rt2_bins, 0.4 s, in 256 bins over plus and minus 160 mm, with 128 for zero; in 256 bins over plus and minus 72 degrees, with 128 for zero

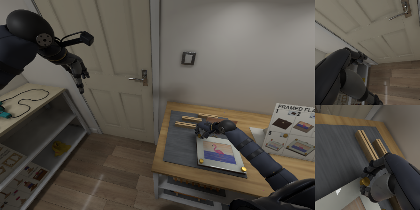R 468 -403 46, 0 1 -100, 99 13 0, 14, tips 15 31 124, 24 59 125, 7 61 125, -10 41 57, -22 41 51. L 609 142 441, 0 0 -100, -100 0 0, 96, tips 15 12 123, 21 -106 124, 4 -106 125, -13 -107 122, -28 -104 102. Base. Camera 131 -24 687, 72 -21 -66, -28 -96 0

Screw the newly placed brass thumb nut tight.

0 128 128 128 128 128 51 253 128 128 128 128 128 128 128 128 128 128 129 127 128 128 128 128 128 128 128 128 128 0 128 128 128 128 128 128 128 128 128 128 128 128 128 128 128 128 128 128
